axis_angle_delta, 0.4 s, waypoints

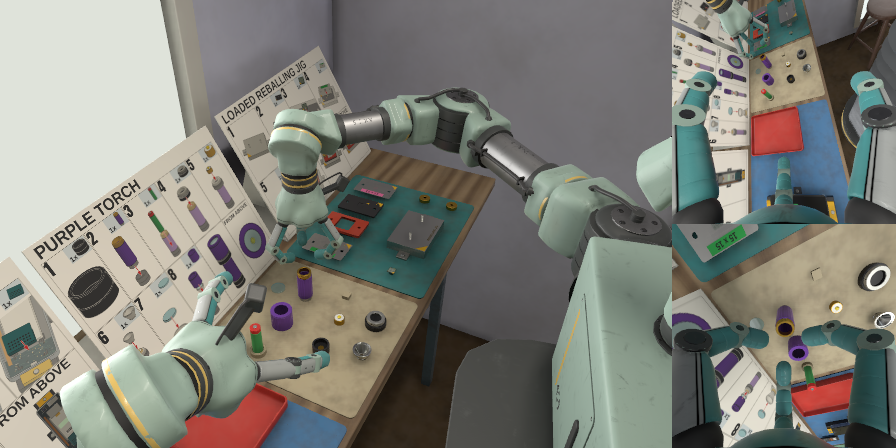R 514 -344 107, 0 0 -100, -41 91 0, 39, tips 0 -26 131, 25 14 133, -25 14 133. L 450 22 282, -3 -80 -60, -100 0 5, 142, tips 0 82 147, 71 -41 147, -71 -41 147. Camera 233 420 794, 22 -76 -61, -96 -27 -1

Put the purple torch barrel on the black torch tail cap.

right position: 0.0 0.0 -0.8; rotation: 0.00 0.00 1.00 56.5; gripper: 4.2; thumb: 0.0 -0.4 0.2; index: 0.0 0.0 0.0; middle: 0.0 0.0 0.0
left position: 0.0 0.0 0.0
